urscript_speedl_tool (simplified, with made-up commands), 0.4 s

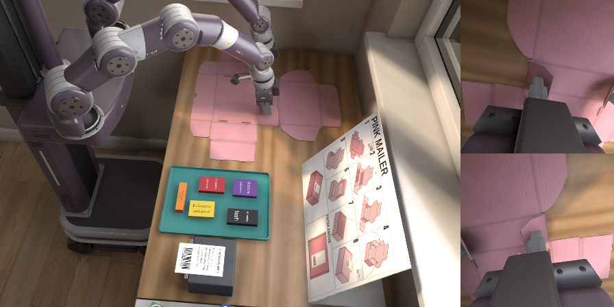R 156 978 914, 21 98 -1, -6 0 -100, 0. L 167 978 1090, 22 98 -1, -6 0 -100, 0. Base. Camera 1766, 3 80 60, 100 -4 0

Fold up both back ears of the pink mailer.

right: speedl(in_tool([-0.011, -0.024, 0.051, 0.00, 0.00, 0.00]), a=5)
right: rq_move(255)
left: speedl(in_tool([-0.013, 0.023, 0.053, 0.00, 0.00, 0.00]), a=5)
left: rq_move(255)
set_base([0.000, 0.000, 0.000])
